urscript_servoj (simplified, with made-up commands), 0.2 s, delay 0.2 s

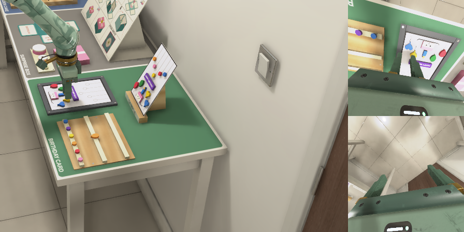R joints 104 54 -71 87 -148 146 155, 537 -355 1045, 0 0 -100, 0 100 0, 110. L joints 32 129 -69 113 131 -49 22, 225 597 881, 0 1 -100, -49 87 0, 23. Torso joints 250. Base. Camera 675 -858 1941, -5 80 -60, 99 14 10
right: servoj([1.8222, 0.9416, -1.2328, 1.5167, -2.5806, 2.5433, 2.7056])
right: rq_move(0)
left: servoj([0.5589, 2.2451, -1.2025, 1.9747, 2.2834, -0.8486, 0.3906])
left: rq_move(202)
set_torso([0.250])
set_base([0.000, 0.000, 0.0000])

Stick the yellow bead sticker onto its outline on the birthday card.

left: servoj([0.3386, 2.2836, -0.9187, 2.2313, 2.1079, -0.7349, 0.7929])
set_base([0.000, 0.000, 0.0002])
